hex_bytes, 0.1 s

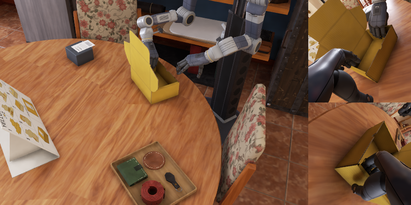R -10 991 1357, -27 96 -9, 57 8 -82, 21, tips 15 29 124, 21 64 125, 4 65 125, -13 65 122, -27 67 110. L 188 895 1181, -21 98 4, 96 21 -18, 84, tips 15 3 124, 21 -96 126, 4 -96 125, -12 -97 121, -27 -93 108. Base. Camera 1038, 1 68 73, 100 -2 0

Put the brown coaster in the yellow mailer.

7B47EC7637BF88D882BC58008008008008167FD80081080180080E7FF80080080080080080080080080020D800800800800800800800800800800800800800800800800800800
